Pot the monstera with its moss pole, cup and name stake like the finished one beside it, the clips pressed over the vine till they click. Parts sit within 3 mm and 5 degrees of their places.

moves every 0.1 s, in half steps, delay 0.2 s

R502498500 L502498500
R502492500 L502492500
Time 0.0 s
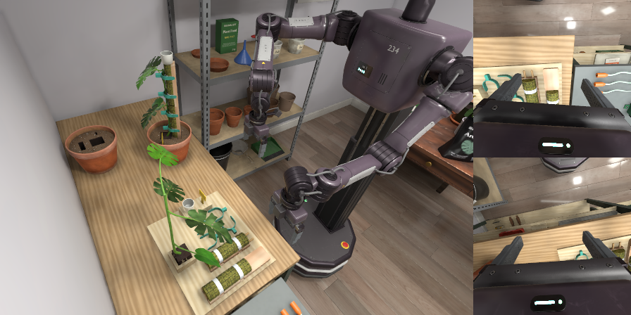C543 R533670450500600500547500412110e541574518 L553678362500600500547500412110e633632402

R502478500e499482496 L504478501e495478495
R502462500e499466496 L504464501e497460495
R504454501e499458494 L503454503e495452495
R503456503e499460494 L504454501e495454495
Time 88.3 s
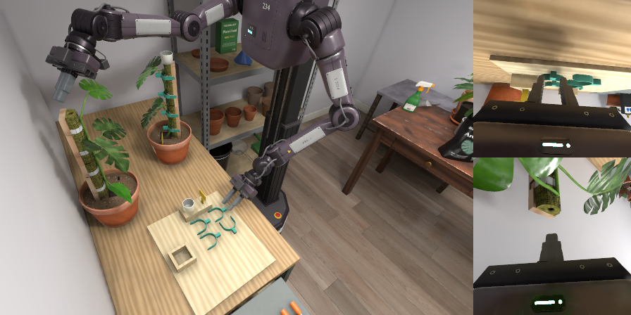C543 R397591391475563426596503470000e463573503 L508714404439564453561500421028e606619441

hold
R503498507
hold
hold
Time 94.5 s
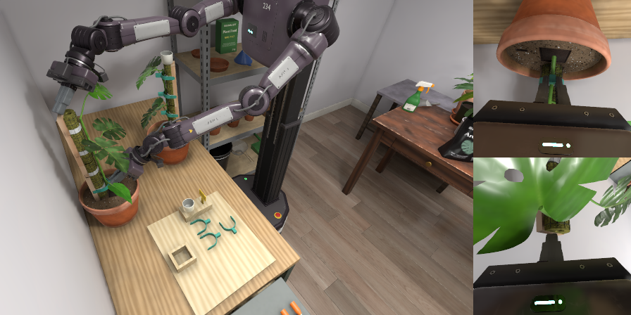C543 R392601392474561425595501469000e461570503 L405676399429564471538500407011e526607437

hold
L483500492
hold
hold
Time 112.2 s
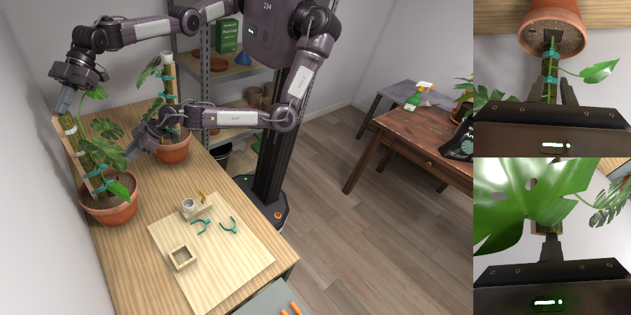C543 R393601392476562425595500469000e461569503 L425652405430564469540500408029e553618428

L587544484500494502500
L586542482502494502500
L586544482500492502500
L586544482500492502500
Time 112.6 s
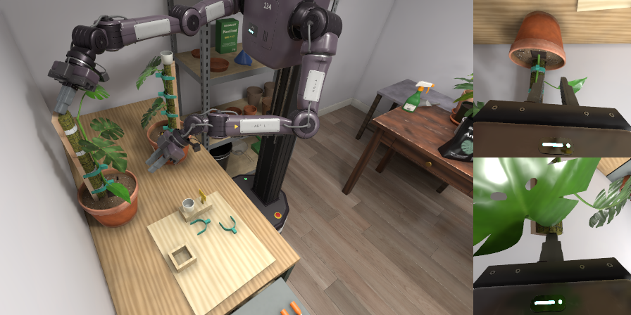C543 R393601392476562425595500469000e461569503 L445661401431564466544500410029e573620426

L586544480500492500500
L584544479500492500500e569482492
L582546481500492502500
L582548481500490502500
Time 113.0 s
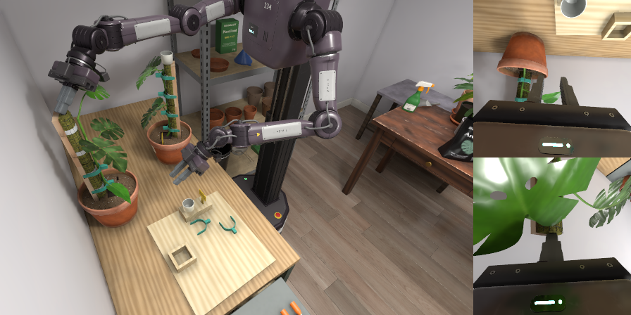C543 R393601392476562425595500469000e461569503 L465671397432563461550500413029e590618426

L581552483502490500500
L579556482502490500500
L575562485500488500500
L569570494500488498500
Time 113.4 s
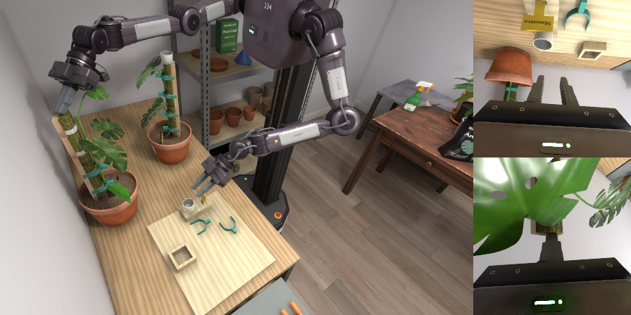C543 R393601392476562425595500469000e461569503 L482680394434562458555502417029e600615426

L556578504501488496500
L543578509499488496500
L524566513499490496500
L507548516499494496500
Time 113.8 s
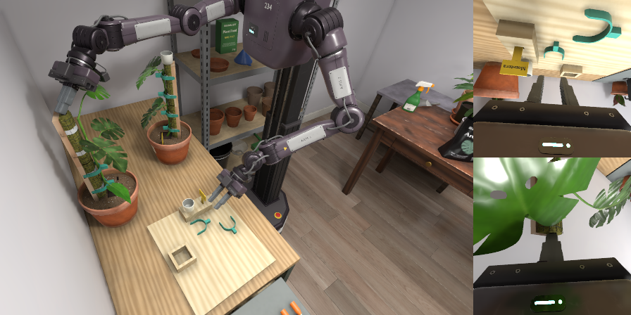C543 R393601392476562425595500469000e461569503 L498698393440563451563501423029e605616433

L500524510
L499508504
hold
hold
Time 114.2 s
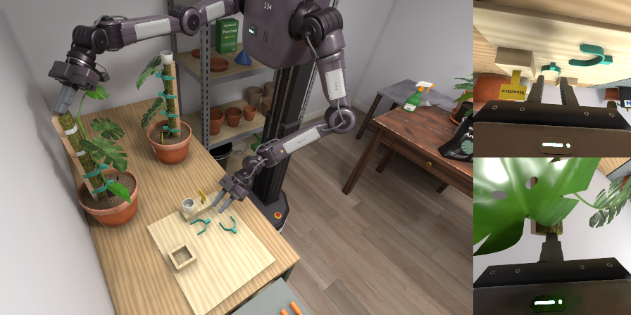C543 R393601392476562425595500469000e461569503 L499705395442564449565499424029e602619436

L488514491502504498500
L479528481502510498500
L478528481500510500500
L481526486500506500500
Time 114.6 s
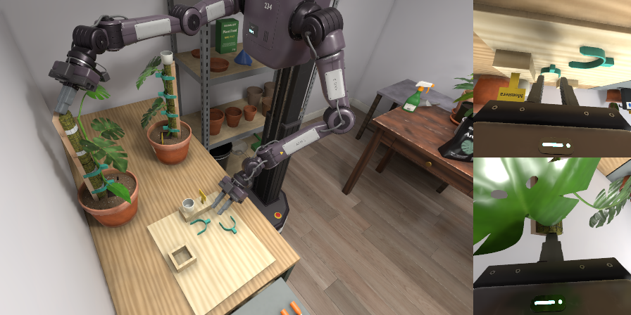C543 R394601392476562425595500469000e461569503 L497708393441565452563500422029e600619435

L480522488502504500500
L478520487
L481520486
L482518488
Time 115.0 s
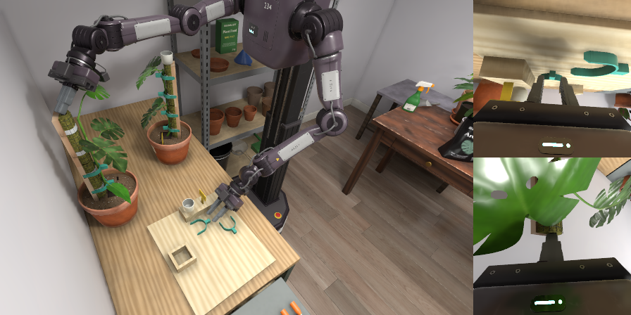C543 R393601392476562425595500469000e461569503 L493713390439564454560501420029e593621435

L489510494
hold
L498500502
hold
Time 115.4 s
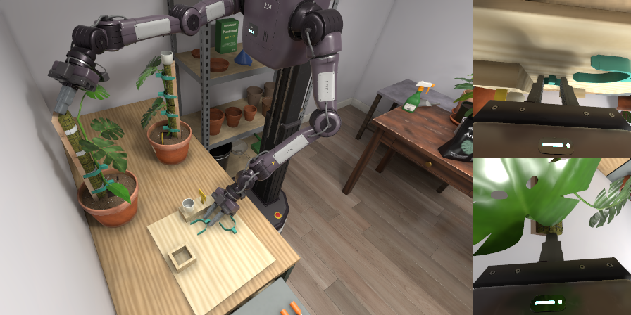C543 R393601392476562425595500469000e461569503 L491715388439564455560501420029e590623435

hold
hold
L498500500500500500471
hold
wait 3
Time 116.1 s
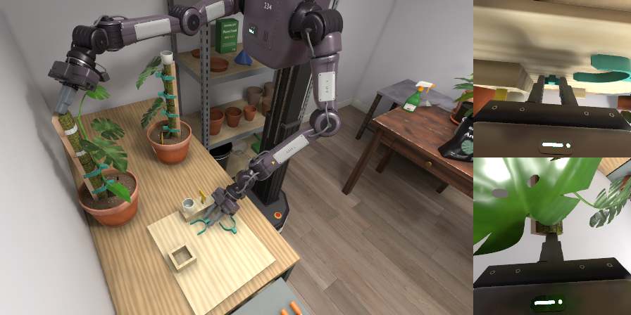C543 R393601392476562425595500469000e461569503 L491715388439564455560501420019e590623435

hold
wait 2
L505480505e521490488
L512458511e541480482
L512446513
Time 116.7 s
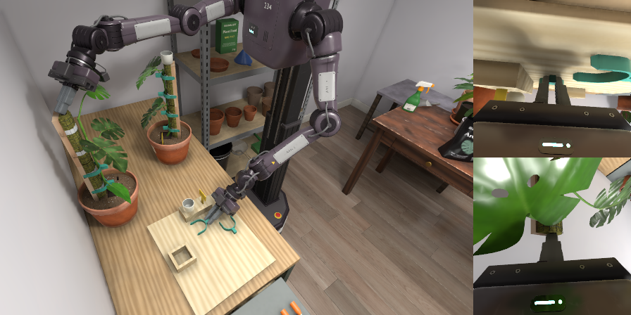C543 R393601392476562425595500469000e461569503 L491714389439565455560501420011e592622434

L505442513
L481436512498504500500
L457428511498506500500
L441424510500506500500
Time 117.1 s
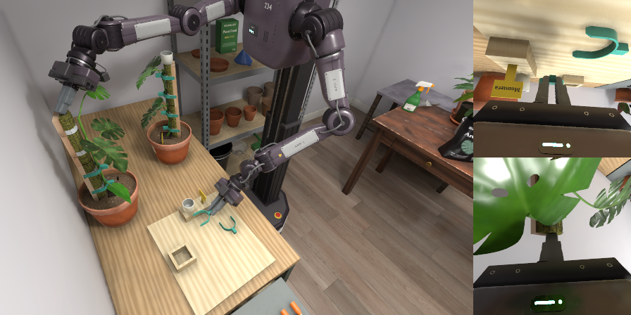C543 R394601392476562425595500469000e461569503 L493702391439565455560500420011e599618432

L435424509500508500500
L433424508500508502500
L432422512500508502500
L432424514500508500500
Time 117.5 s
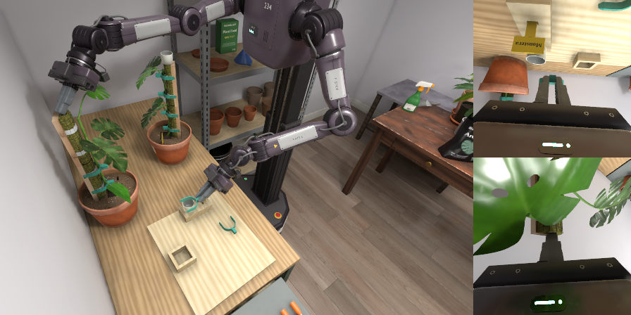C543 R393601392476562425595500469000e461569503 L479683393435564458555500416011e597616427

L430426512500508500500e461502483
L428428513500508502500e454504484
L427430515500508502500
L425430517500506500500
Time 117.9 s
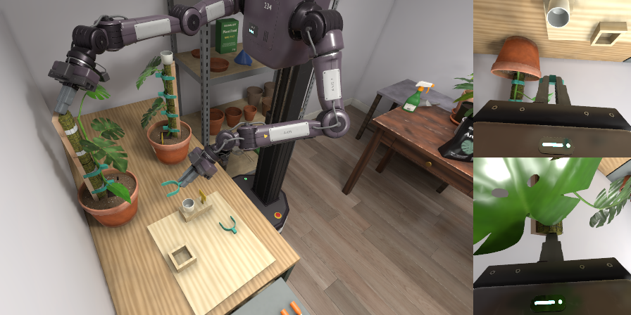C543 R393601392476562425595500469000e461569503 L464666396432563462549500413011e589617424

L424432519500506500500
L424434522500506500500
L424434522500506498500
L424434522500506498500
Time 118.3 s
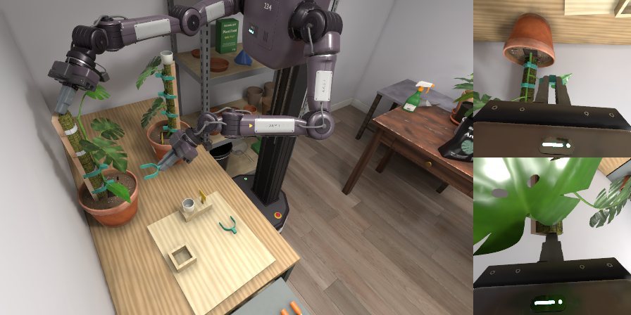C543 R393601392476562425595500469000e461569503 L449652399431563465546500411011e579619424

L426434523500506498500
L428434521500506498500
L434436521500506498500
L447448517500506498500
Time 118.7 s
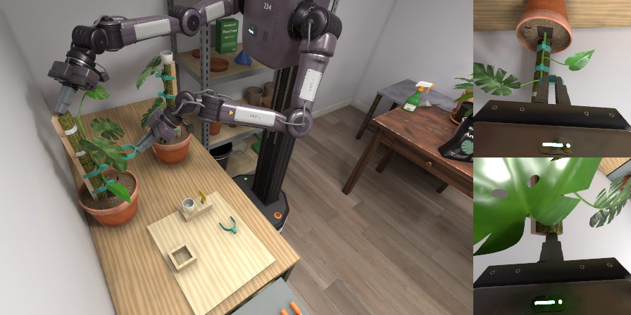C543 R393601392476562425595500469000e461569503 L433637404430564468542500409011e561619425

L463464512
L480482506
hold
hold
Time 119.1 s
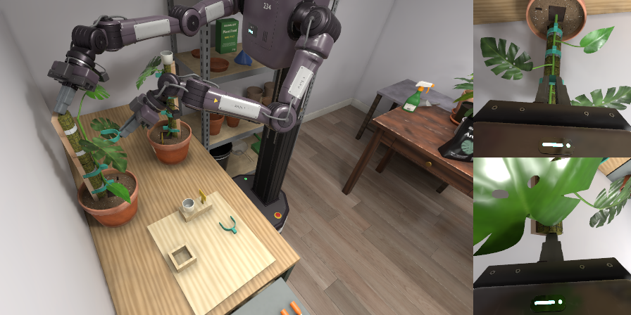C543 R393601392476562425595500469000e461569503 L423627407430564470538500408011e548616428

hold
L480514490500500498500
L461526481
L454528478500500498500
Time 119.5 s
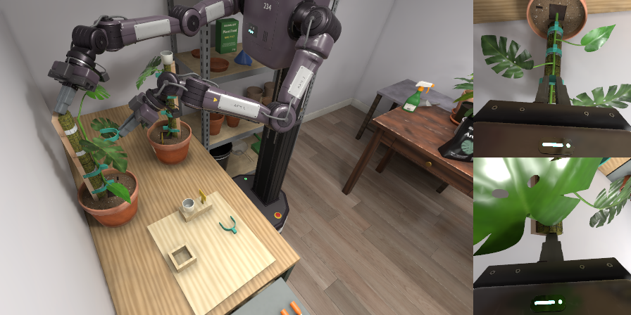C543 R393601392476562425595500469000e461569503 L422627407430565471538500408011e547616428

L454526478500500498500
L461520483500500498500
L470512487
L473504490
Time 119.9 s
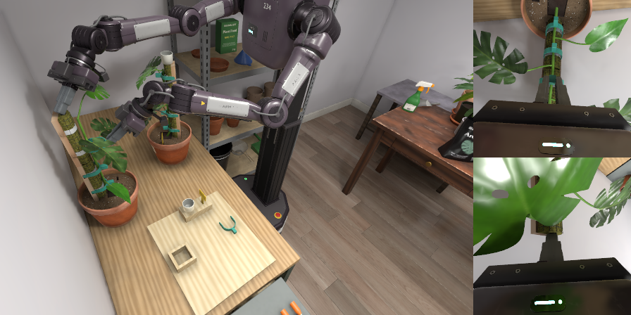C543 R393601392476562425595500469000e461569503 L412633402431566471539500408011e538611427

L475502491
L477502491
L477500491
L481502494
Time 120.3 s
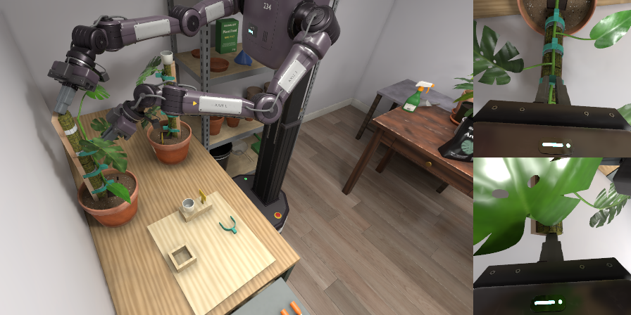C543 R393601392476562425595500469000e461569503 L407634400431566471539500408011e534608427

L483502494
L483502494
L483502494
L481502492
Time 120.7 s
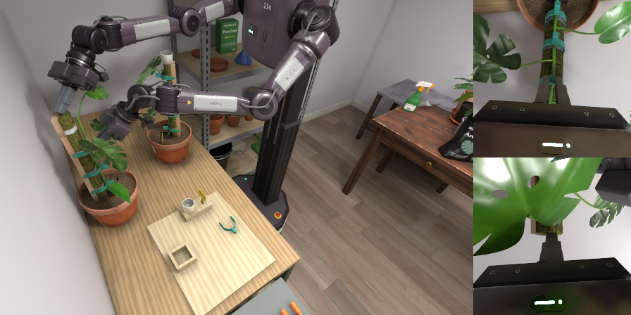C543 R393601392475561425595501469000e461569503 L404634398431566471538499408011e530605428

L478504489
L478504489
hold
hold
